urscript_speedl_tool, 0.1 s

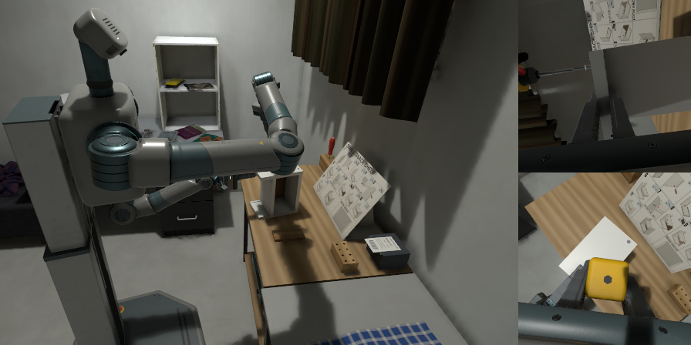R 89 523 1207, 23 92 31, 81 -1 -58, 42. L 39 693 1237, 93 0 36, 0 100 0, 16. Base. Camera 909, 2 50 87, 100 -4 0

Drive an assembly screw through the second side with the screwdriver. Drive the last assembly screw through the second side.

speedl(in_tool([-0.001, 0.008, 0.006, 0.00, 0.00, 0.00]), a=5) # right
rq_move(192) # right
speedl(in_tool([0.000, 0.000, 0.000, 0.00, 0.00, 0.00]), a=5) # left
rq_move(255) # left
set_base([0.000, 0.000, 0.00])
